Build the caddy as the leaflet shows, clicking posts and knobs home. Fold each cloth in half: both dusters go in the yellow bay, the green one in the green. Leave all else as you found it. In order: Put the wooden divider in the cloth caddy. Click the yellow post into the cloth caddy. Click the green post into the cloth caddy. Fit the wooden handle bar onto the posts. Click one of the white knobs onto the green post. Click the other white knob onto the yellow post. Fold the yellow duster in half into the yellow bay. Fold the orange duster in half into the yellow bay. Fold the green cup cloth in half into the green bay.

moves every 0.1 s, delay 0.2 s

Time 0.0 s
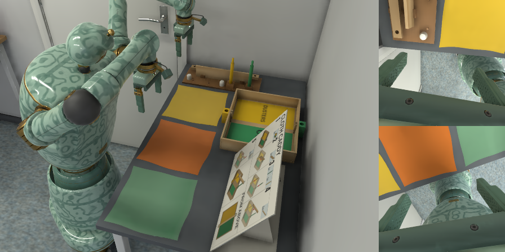C542 R469679483500600500461500408110e435637420 L497694598500600500461500408110e427628616

hold
R499497500 L499497500
R498491501e496491502 L498491500e498492501
R497484501500500499500e493483504 L498484501500500499500e498484502
R497477501e491477505 L498477501e498478503
R498473500e490475506 L498473501e499476502
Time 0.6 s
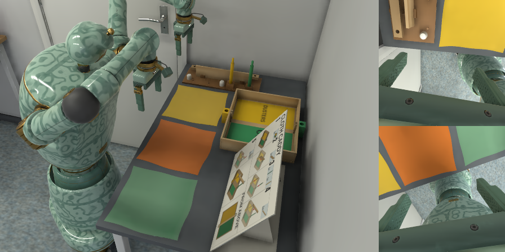C542 R469676484500600500462500408110e433633421 L497691598500600500461500408110e426625616

R500473500e490475507 L499473500e499476502
R499478500e492478506 L500478500e500478503
R499480500e493479505 L500480500e501479503
R500480500e493479505 L500479500e501479504
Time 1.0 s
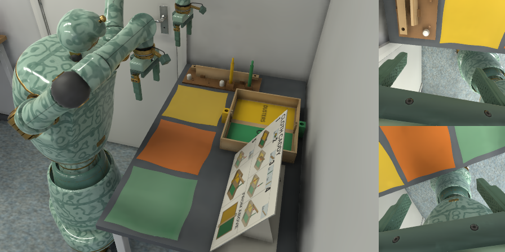C542 R468665484501600500462500408110e429623424 L496680598500600500461500408110e426615617

R500478500e493478506 L500478500e501479504
R500478500e493478505 L500479500e501479504
R500480499e494479505 L499480500e501479503
R500480499e494479505 L500479499e501479503
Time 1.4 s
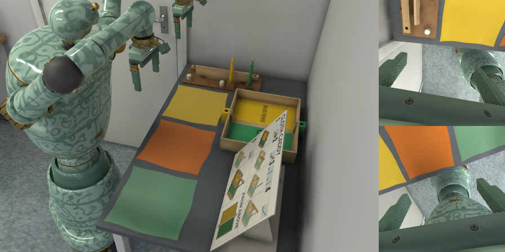C542 R468657484501600500461500408110e427616425 L496672598500600500461501408110e426608618

R500480499e494479505 L501479499e503479503
R501483499500500500500e496481504 L501483499e504481504
R501491500e499487503 L501490499e505486505
R501497500 L501497500500500501500
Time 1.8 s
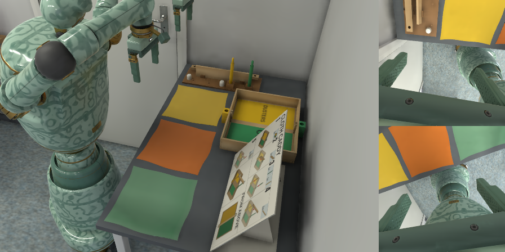C542 R469648484500600500461500408110e424605428 L497663598500600500461501408110e428597620

L500500500
hold
R499498500500500500500
hold
